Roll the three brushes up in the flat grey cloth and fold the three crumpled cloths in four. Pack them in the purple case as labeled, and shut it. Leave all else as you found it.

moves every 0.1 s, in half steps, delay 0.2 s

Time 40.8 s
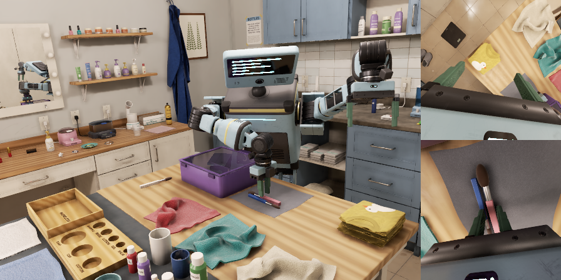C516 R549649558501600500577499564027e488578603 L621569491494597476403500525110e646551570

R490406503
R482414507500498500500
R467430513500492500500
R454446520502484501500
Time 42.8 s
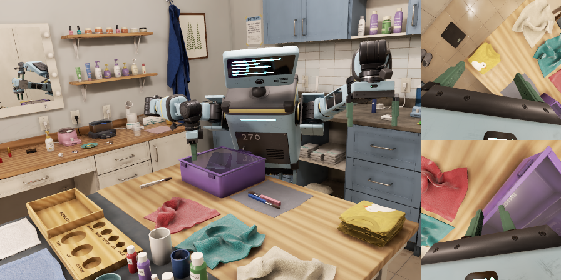C516 R477618592500600499498501600035e431568651 L621569491494597476403500525110e646551570

R409496543500466500500
R409500543500466500503
R409502543502466501500
R411506543502468501500
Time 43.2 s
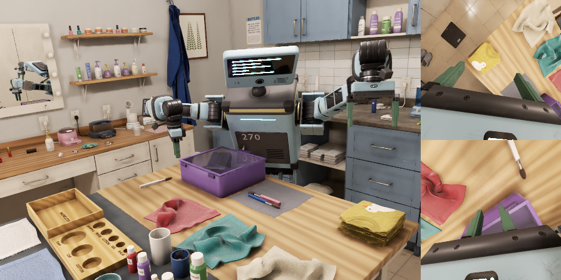C516 R457617601500600499473501596036e424573668 L621569491494597476403500525110e646551570

R418520540500472500500
R425536538500476500500
R432554539502482501500
R442564536502486501500
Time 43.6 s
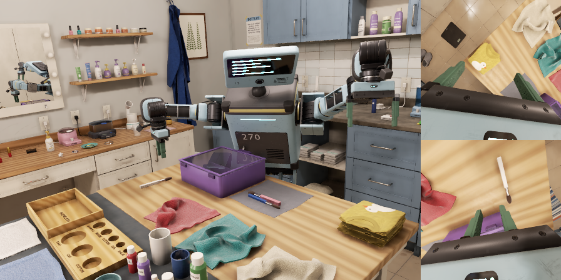C516 R439620610500600499453501588038e422579683 L621569491494597476403500525110e646551570

R455558529500490500500
R468542521500494500500
R483522512
R495506504500498500500
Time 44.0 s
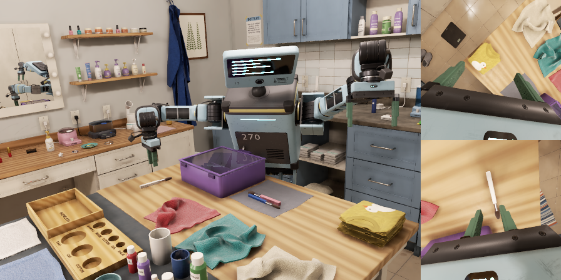C516 R427632617500600500444500583038e422584693 L621569491494597476403500525110e646551570

hold
R501500498
hold
hold
R500514500
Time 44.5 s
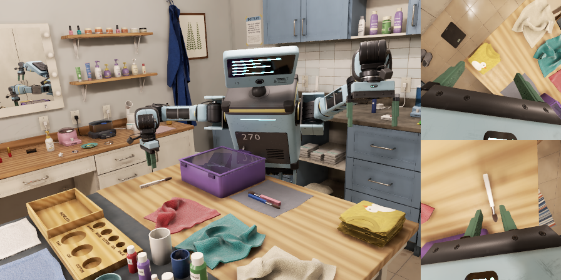C516 R426634618500600500443500582038e422585695 L621569491494597476403500525110e646551570

R502528501
R502546501
R503558502500502500497
R505562504
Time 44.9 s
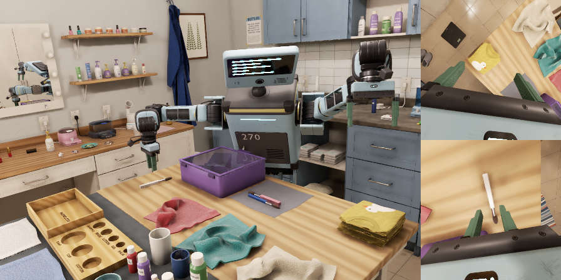C516 R426638618500600500443500582038e422586695 L621569491494597476403500525110e646551570

R503560502e497502498
R504550501
R501534498
R502520501
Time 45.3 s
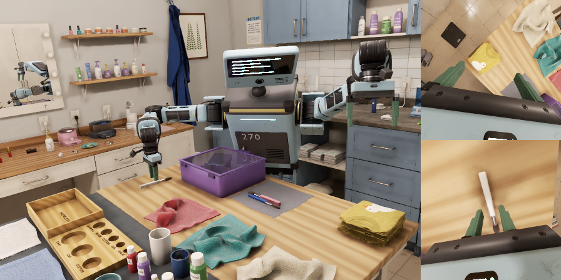C516 R426651619500600500444500583035e422587695 L621569491494597476403500525110e646551570

hold
hold
hold
R500500500500500500496
hold
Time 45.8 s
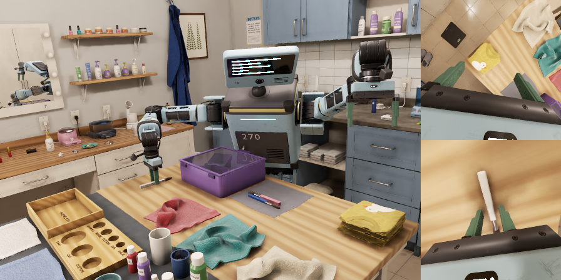C516 R427655619500600500444500583035e422588695 L621569491494597476403500525110e646551570

hold
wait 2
R500500500500500500496
hold
R500500500500500500496
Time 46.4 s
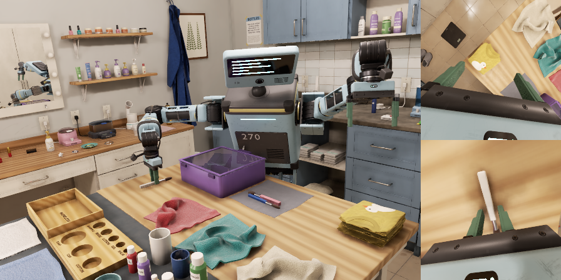C516 R427655619500600500444500583027e422588695 L621569491494597476403500525110e646551570

hold
R500500500500500500496
hold
R500500500500500500496
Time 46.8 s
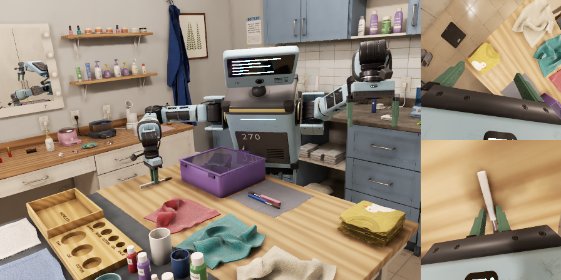C516 R427655619500600500444500583019e422588695 L621569491494597476403500525110e646551570

hold
R500500500500500500496
hold
R500500500500500500496
hold
R500500500500500500505
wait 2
R500478500
R500452500
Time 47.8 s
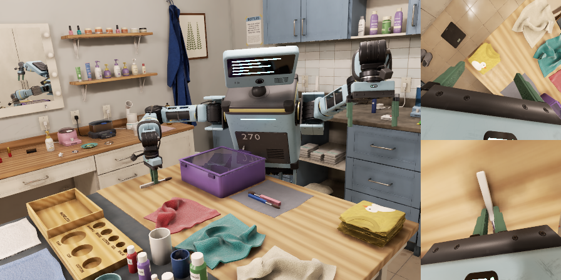C516 R427655619500600500444500583014e422588695 L621569491494597476403500525110e646551570

R501426498
R504412498
R512412491500506500500
R521422486500514500500
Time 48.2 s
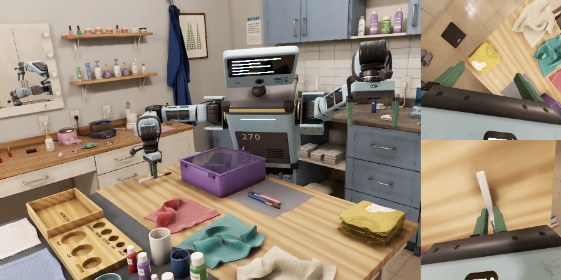C516 R427643619500600500444500583014e422586696 L621569491494597476403500525110e646551570

R534434479500524500500
R545446471500532500500e499476462
R553454468502534501500e500472454
R557460466500534500500e502474448
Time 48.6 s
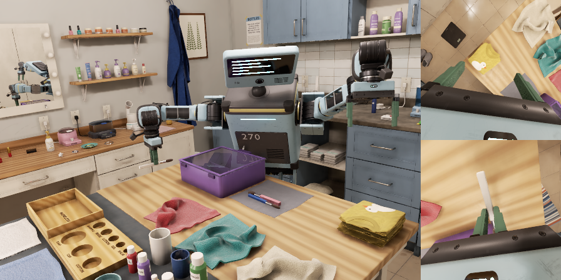C516 R431628616500600499453500588014e422583692 L621569491494597476403500525110e646551570

R564470463500534500500e503476447
R569474460500534500500e507474439
R577482456500530500500e509472436
R583490455500528500500
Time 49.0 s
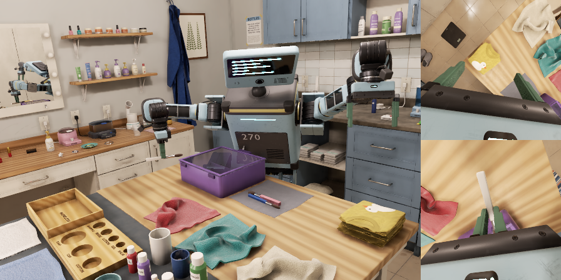C516 R444620609499600500477500597014e422578682 L621569491494597476403500525110e646551570

R587496453498528499500
R588500452498528499500
R589500450500528500500
R591500451500528500500e538476415
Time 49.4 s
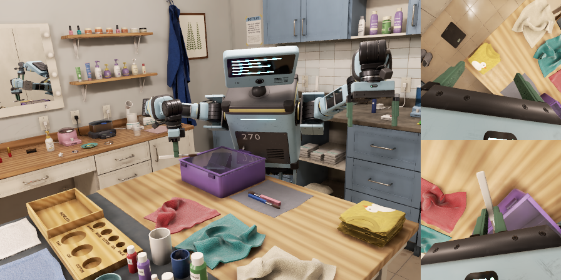C516 R461617599499600500498500600014e425572666 L621569491494597476403500525110e646551570

R592500453498528499500e542476419
R591500451498528499500e547476423
R589500450498528499500
R589500450500528500500
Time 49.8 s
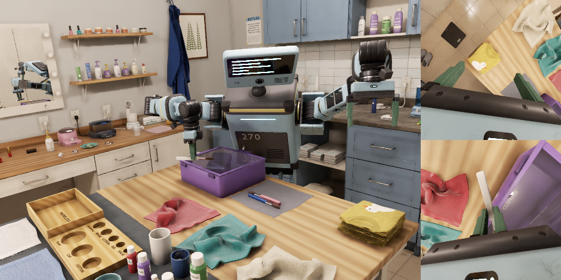C516 R481617588499600500519500598014e432567648 L621569491494597476403500525110e646551570

R591500451500528500500
R591500451498528499500
R591500451497528500500e575484436
R590500453499526502500e577484443
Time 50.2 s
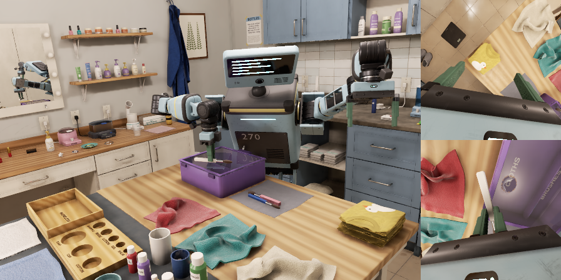C516 R500617577500600501539500592014e445564631 L621569491494597476403500525110e646551570

R591500451500526500500e581494444
R590502453498528499500e582498450
R590510456498528499500e587500453
R588520462500526500500
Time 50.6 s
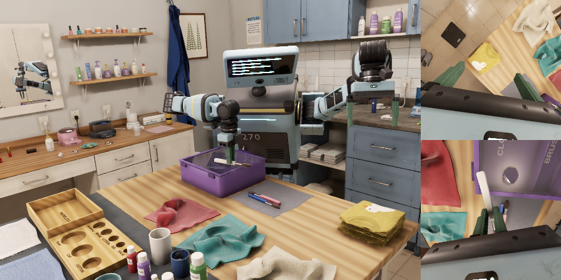C516 R520617567499600500557500582014e462562618 L621569491494597476403500525110e646551570

R583536468500524500500
R574552476498520499500
R552570485497514500500
R531580493
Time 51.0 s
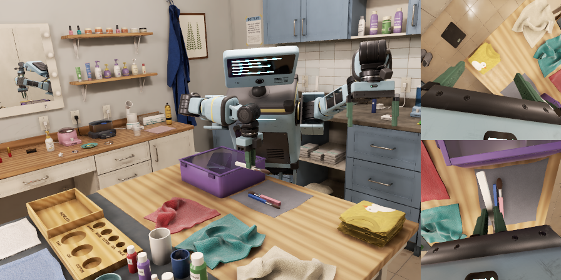C516 R539621558500600501572500569014e480564608 L621569491494597476403500525110e646551570

R514574498500502500500
R503556500
R498530499
hold
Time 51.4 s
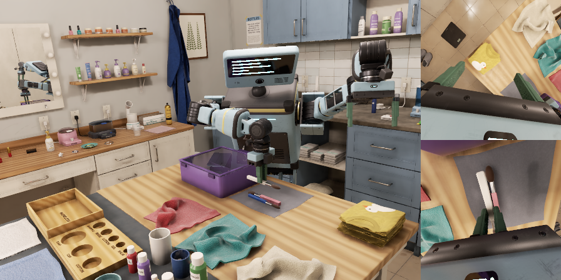C516 R547637556499600500577501564014e487572604 L621569491494597476403500525110e646551570

hold
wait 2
R500500500
R500504500
R500506500
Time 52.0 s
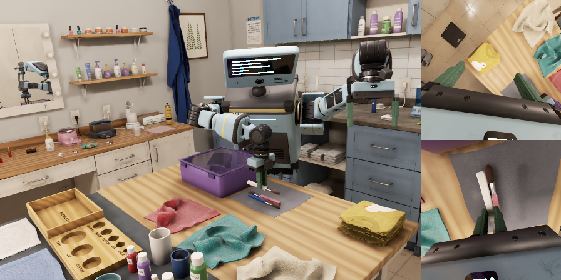C516 R547641556499600500577501564014e487574604 L621569491494597476403500525110e646551570

R500508500
R500508500
R500508500
R501508498
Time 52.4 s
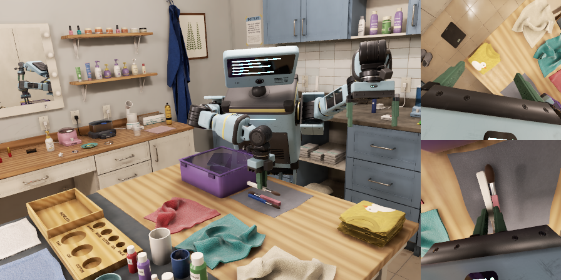C516 R547643556499600500577501564014e487575604 L621569491494597476403500525110e646551570

R501508498
R500508500
R500508500
R500508500
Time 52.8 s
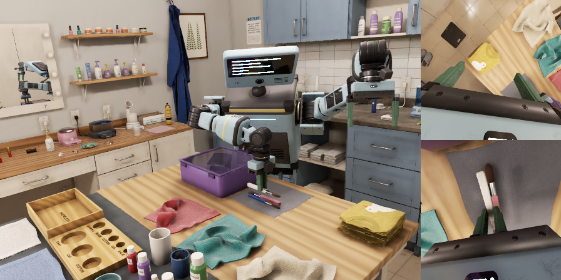C516 R547644556499600500577501564014e488576604 L621569491494597476403500525110e646551570

R500506500
R500506500
R500508500
R500508500
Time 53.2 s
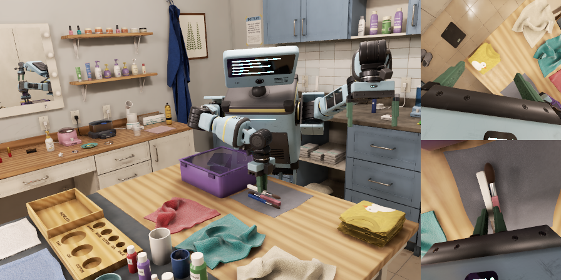C516 R547646556499600500577501564014e488577603 L621569491494597476403500525110e646551570

R500508500
R503508500
R503508500
R500508500
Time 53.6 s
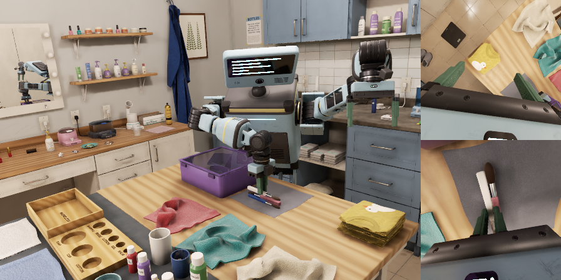C516 R547647556499600500577501564014e488577603 L621569491494597476403500525110e646551570

R500508500
R500508500
R500508500
R500508500
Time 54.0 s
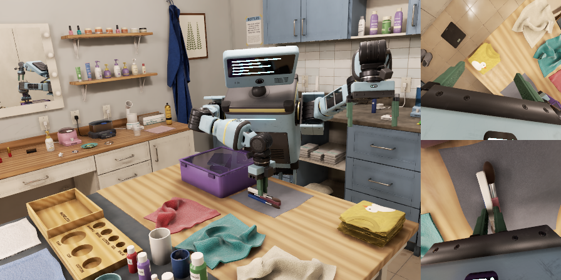C516 R547649556499600500577500564014e488578603 L621569491494597476403500525110e646551570

R500508500
R500508500
R500498500
R500498500
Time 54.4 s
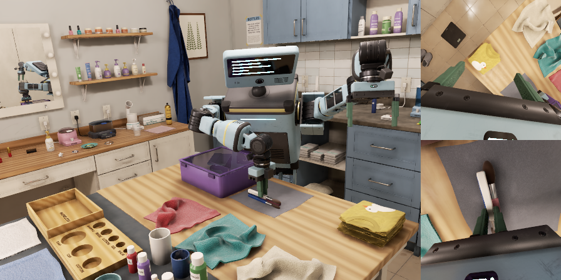C516 R547651556500600500577501564014e488579603 L621569491494597476403500525110e646551570

hold
hold
hold
hold
R500498500
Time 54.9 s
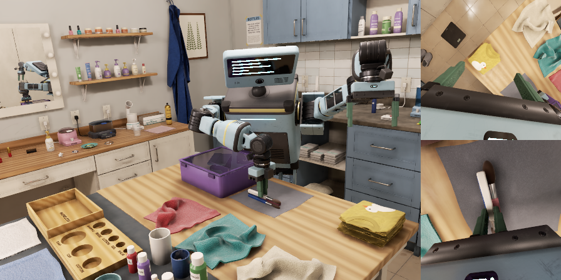C516 R547650556499600500577501564014e488579603 L621569491494597476403500525110e646551570

R500498500500500500510
hold
hold
hold
hold
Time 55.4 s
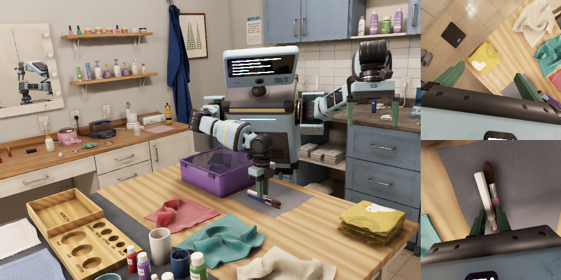C516 R547650556499600500577501564024e488579603 L621569491494597476403500525110e646551570

hold
R500486500
R500470500500500500504
R497454500
R496444502500502497500
R489438504
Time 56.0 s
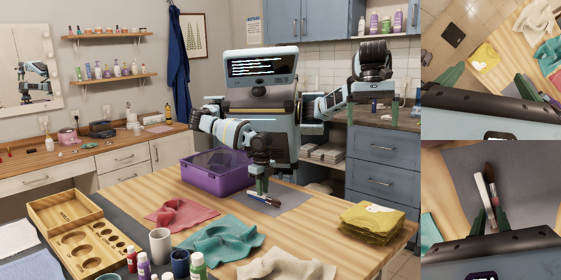C516 R547647556499600500577501564028e488578603 L621569491494597476403500525110e646551570

R481440508500500500503
R476444514
R470448520
R466450521
